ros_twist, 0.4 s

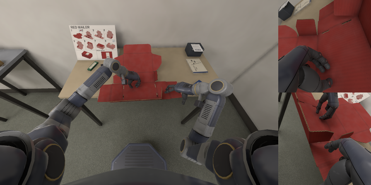R 424 -219 810, 7 8 -99, 65 75 11, 96, tips 15 -12 123, 24 108 124, 6 106 125, -10 40 66, -21 39 59. L 536 34 778, -1 3 -100, -41 91 3, 20, tips 15 -30 125, 24 -64 125, 6 -64 125, -10 -40 66, -21 -39 59. Base. Head 0 55. Camera 103 -1 1319, 57 0 -82, 0 -100 0

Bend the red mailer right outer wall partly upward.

right_twist: {linear: {x: -0.067, y: -0.057, z: -0.059}, angular: {x: 0.40, y: -0.41, z: -0.29}}
right_gripper: {position: 0.096}
right_thumb: {thumb_x: 0.000, thumb_y: 0.000, thumb_z: 0.000}
right_index: {index_x: 0.000, index_y: 0.000, index_z: 0.000}
right_middle: {middle_x: 0.000, middle_y: 0.000, middle_z: 0.000}
right_ring: {ring_x: 0.000, ring_y: 0.000, ring_z: 0.000}
right_little: {little_x: 0.000, little_y: 0.000, little_z: 0.000}
left_twist: {linear: {x: 0.000, y: 0.000, z: 0.000}, angular: {x: 0.00, y: 0.00, z: 0.00}}
left_gripper: {position: 0.025}
left_thumb: {thumb_x: 0.000, thumb_y: 0.000, thumb_z: 0.000}
left_index: {index_x: 0.000, index_y: 0.000, index_z: 0.000}
left_middle: {middle_x: 0.000, middle_y: 0.000, middle_z: 0.000}
left_ring: {ring_x: 0.000, ring_y: 0.000, ring_z: 0.000}
left_little: {little_x: 0.000, little_y: 0.000, little_z: 0.000}
cmd_vel: {linear: {x: 0.000, y: 0.000}, angular: {z: 0.000}}
head: {pan: 0.00, tilt: 0.00}
